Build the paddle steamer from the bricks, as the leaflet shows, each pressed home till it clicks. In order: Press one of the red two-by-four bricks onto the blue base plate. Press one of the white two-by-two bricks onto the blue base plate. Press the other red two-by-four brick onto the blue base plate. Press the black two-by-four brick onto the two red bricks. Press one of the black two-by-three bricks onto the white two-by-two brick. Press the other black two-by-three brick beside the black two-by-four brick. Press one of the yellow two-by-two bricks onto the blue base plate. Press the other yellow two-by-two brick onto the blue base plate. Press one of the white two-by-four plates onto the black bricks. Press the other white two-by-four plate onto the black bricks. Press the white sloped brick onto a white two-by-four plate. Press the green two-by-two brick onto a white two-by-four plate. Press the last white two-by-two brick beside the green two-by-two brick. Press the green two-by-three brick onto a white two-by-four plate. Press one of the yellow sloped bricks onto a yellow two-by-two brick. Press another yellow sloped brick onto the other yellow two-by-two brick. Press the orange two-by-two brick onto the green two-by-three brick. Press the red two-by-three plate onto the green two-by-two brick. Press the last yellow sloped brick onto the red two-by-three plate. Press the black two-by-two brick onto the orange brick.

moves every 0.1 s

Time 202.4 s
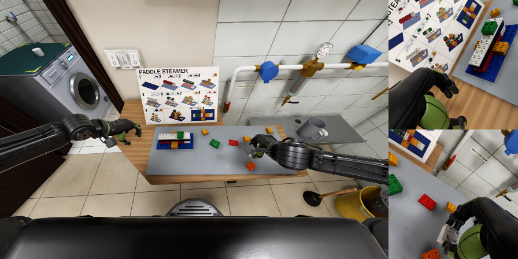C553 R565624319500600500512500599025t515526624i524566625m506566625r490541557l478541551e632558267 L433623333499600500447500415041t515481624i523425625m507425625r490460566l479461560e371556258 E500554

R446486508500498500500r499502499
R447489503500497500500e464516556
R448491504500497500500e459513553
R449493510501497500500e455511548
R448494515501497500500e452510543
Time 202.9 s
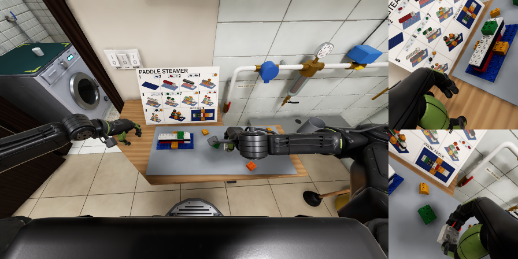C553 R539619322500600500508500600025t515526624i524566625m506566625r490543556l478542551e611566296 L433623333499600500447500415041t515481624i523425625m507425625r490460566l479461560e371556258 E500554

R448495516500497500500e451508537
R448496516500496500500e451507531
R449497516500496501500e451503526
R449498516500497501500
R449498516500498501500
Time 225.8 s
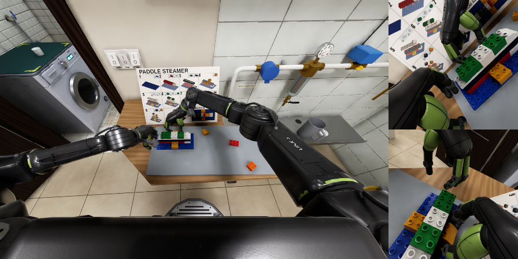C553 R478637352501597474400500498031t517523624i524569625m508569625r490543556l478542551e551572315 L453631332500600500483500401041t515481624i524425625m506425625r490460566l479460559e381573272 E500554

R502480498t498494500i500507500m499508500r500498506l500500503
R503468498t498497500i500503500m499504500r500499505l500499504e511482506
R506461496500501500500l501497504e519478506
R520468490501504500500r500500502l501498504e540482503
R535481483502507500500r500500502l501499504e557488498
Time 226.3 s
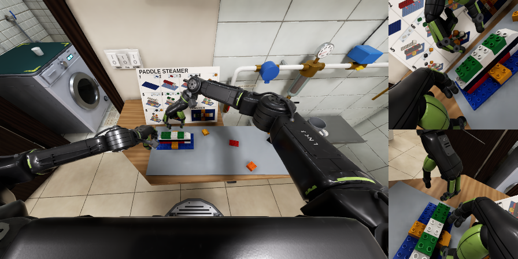C553 R481622350500597475400500500042t515518624i524575625m507576625r490541561l478539556e563564318 L453631332500600500483500401041t515481624i524425625m506425625r490460566l479460559e381573272 E500554

R545490479503510500500r500500502e565491491
R546495477503512500500r500500502e562491486 L502498499
R545498476503512500500r500500502e558489481 L501491499
R544499476503512500500r500500502e554489477 L501483499
R543499476503513500500e550488474 L507477502500499501500
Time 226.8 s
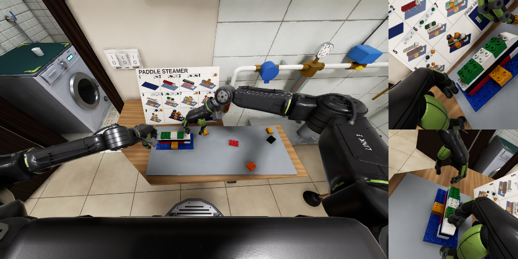C553 R505620339496598482402500522042t515518624i524575625m507575625r490541565l479539559e595558309 L453628332500600501483501401041t515481624i524425625m506425625r490460566l479460559e380571273 E500554

R544499476503514499500r500499501 L517476505500497501500
R544499477503514499500 L531483510500494502500e526510537
R544500478503514499500 L541492514500491504500
R544501478503514498500 L545498516500489505500
R543500478503514498500 L545500515500488505500
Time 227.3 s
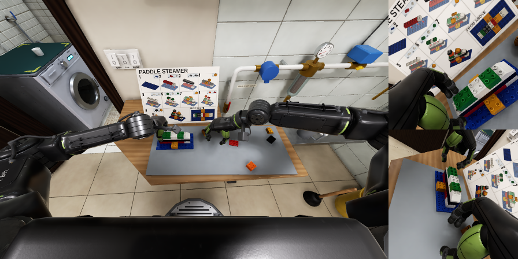C553 R526620329494599489410499545042t515518624i524575625m507575625r490540566l479539559e619553291 L466621337495600500494500400041t515481624i524425625m506425625r490460566l479460559e396578292 E500554

R543501478503514498500 L544499515501487505500
R543502477503514497500 L543500514501487505500
R542504477503514497500 L543501514500487505500e563504528
R542505478503513497500 L543501515499486505500e564500523
R542509478502512497500 L543503515499486505500e564499517
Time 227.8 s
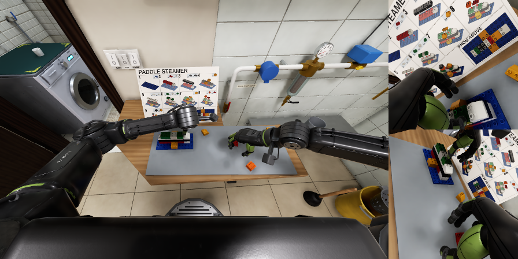C553 R551622317496600497427499568042t515518624i524575625m507575625r490540566l479539559e633551264 L492622347485599497521500402041t515481624i524425625m506425625r490460566l479460559e429582309 E500554

R541513479502512497500 L543506515499487505500
R535518481501511498500 L542508515499488505500
R528522484501508498500 L540511515499489504500e561486504
R518521491501505498500 L535517514499490503500e554480502
R507516496 L528521512499491503500e550481497
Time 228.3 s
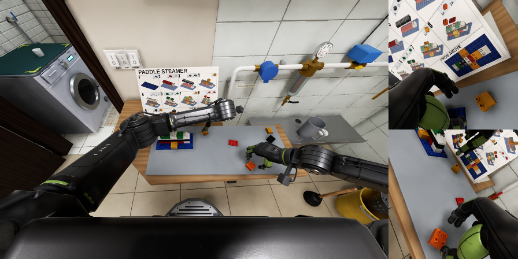C553 R569632309500600500440500580042t515518624i524575625m507575625r490540566l479539559e636549246 L513628355477597489542500409041t515481624i524425625m506425625r490460566l479460559e462577312 E500554

R501508498 L516519507500494502500e535489495
R499502499 L506513503e516497496
L500507500e505501498
L499502499
hold
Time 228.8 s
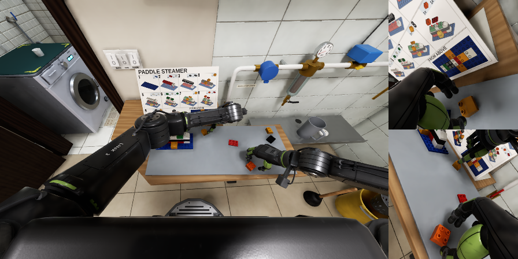C553 R569634308500600500440500580042t515518624i524575625m507575625r490540566l479539559e636550247 L518634357476596488547501412041t515481624i524425625m506425625r490460566l479460559e471575311 E500554

hold
hold
hold
R498499499 L498499499
R497499499 L497499499
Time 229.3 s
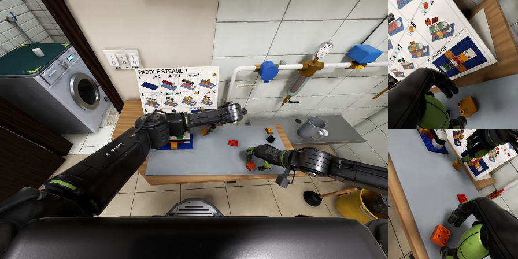C553 R569634308500600500440500580042t515518624i524575625m507575625r490540566l479539559e636550247 L518634357476596488547501412041t515481624i524425625m506425625r490460566l479460559e471575311 E500554

hold
hold
hold
R497501499 L500503499500501500500
R495504499500501500500 L501508500500503500500
R496510499 L501513500
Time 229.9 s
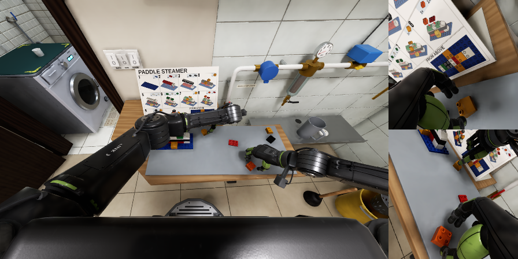C553 R568635308500600500440500580042t515518624i524575625m507575625r490540566l479539559e635551248 L518636357476596488546501411041t515481624i524425625m506425625r490460566l479460559e471576310 E500554

R498514499 L499515499
R499512499 L499512499
R499507499 L499507500
R499503499 L499503499
hold
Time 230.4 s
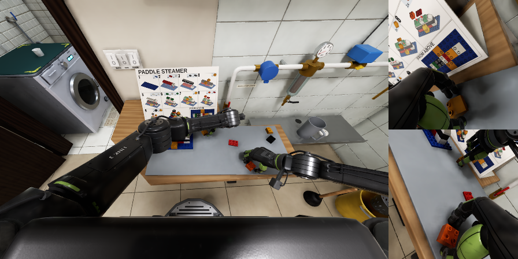C553 R567641308500600500441500581042t515518624i524575625m507575625r490540566l479539559e635553251 L518642357476596489544501410041t515481624i524425625m506425625r490460566l479460559e472578309 E500554

hold
hold
Rt500512500i500489500m500489500 Lt500489500i500511500m500512500
R499498500 Lt500488500
Rt500511500i500490500m500489500 L499498499t500489500i500511500m500508500
Rt501505498i499499499m500500499 Lt500495499i500501500m500503499
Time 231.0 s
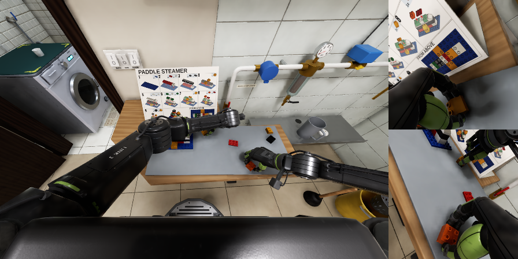C553 R568641308500600500441500580028t515524625i524567626m507567625r490540566l479539559e635552251 L518642357476596489545501410028t515476625i524433626m507433626r490460566l479460559e472578309 E500554

Rt502519494i499494497m499495497r500501498l500501498 Lt501482495i499507498m499509496r500500498l500500499
Rt503531488i498488495m499489494r500500497l501500497 Lt503470489i498513496m499515493r500500497l500500497
Rt503531488i498484495m499486494l501500497 Lt504467486i498516494m499517492
Ri498482495m499484494r500500497l501501498 Lt504466486i498518494m499519492r500500497l501499498
Rr500500497l501500498 Lr500500497l501499498
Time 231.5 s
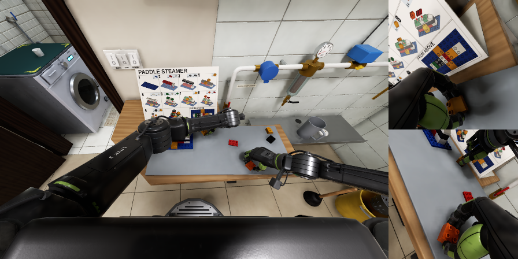C553 R568641308500600500441500581026t515528624i523568625m506568624r490540563l479539556e635552251 L518642357476596489545501410025t515474624i524433625m506433625r490460563l478460556e472578309 E500554

Rl500500498 L499499499l501499498
R499497499t503530488r500500497l500500498 L499495499500502500500r500500497l500500498
R499492498 L498488498500504500500
R499485500m500485494r500501497l500501498 L496480497500510499500r500499497l500500498
R499478502 L494475495500518499500
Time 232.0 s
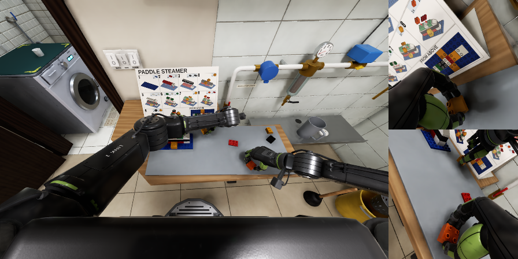C553 R567639308500600500441500580025t515527624i524568625m506568624r490540559l479540553e635551250 L518639357475596490540501408025t515474624i525433625m506434626r490460559l479460554e467577311 E500554

R498478507 L490474493500524500500e462486514
R498483514r500501499l500501499 L486475490500528501500r500499498l500499498
R499489518 L483477488500530500500
R499494517 L482481487499531500500
R499497511r500501499 L480484486499531500500r499498499
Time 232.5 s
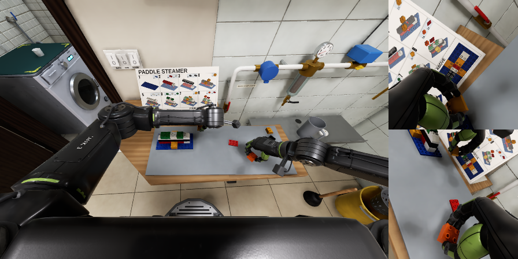C553 R567630316500600500441500580025t515527624i524568625m506568624r490542557l478541552e635551252 L511626352474596504487501401025t515474624i525433625m506434626r490458556l478458551e443570316 E500554

L478487485499531500500e450484498
R499499500 L477489485500531500500e450483494
L477491485500531501500e451485490
L477493485499531501500e452487486
L476494485499531500500e454485483
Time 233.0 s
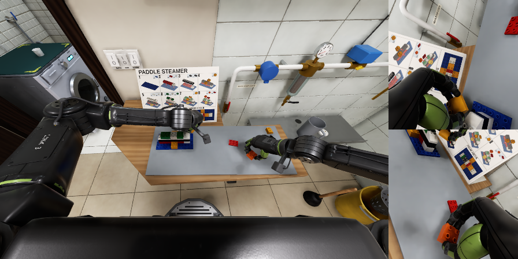C553 R568630317500600500441500580025t515527624i524568625m506568624r490542556l478541551e635551253 L499621345479596518434500425025t515474624i525433625m506434626r490457556l478458551e416562312 E500554

L475495485499531500500e455484480
L474496484499531500500e458481478
L474497484499531500500
L473498483499531501500
L472499484499529501500
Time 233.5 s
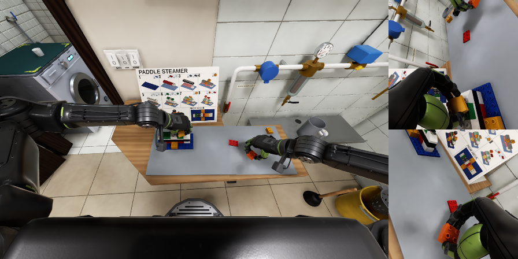C553 R568630317500600500441500581025t515527624i524568625m506568624r490542556l478541551e635551253 L486619337492596525404499474025t515474624i525433625m506434626r490457556l478458551e396552301 E500554

L473500485499525500500
L480505488500518500500
L489511494
L496511497499502500500
L499505499
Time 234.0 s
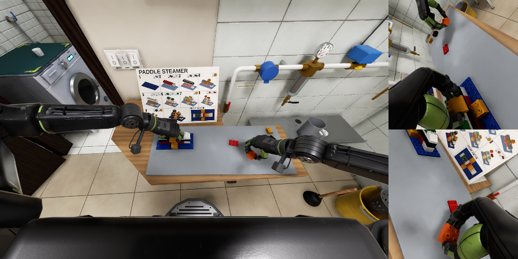C553 R568630317500600500441500580025t515527624i524568625m506568624r490542556l478541551e636551253 L478622332499596526400499500025t515474624i525433625m506434626r490457556l478458551e389549295 E500554

hold
hold
hold
hold
L499505500e502500502
L498512500500501500500e502504502
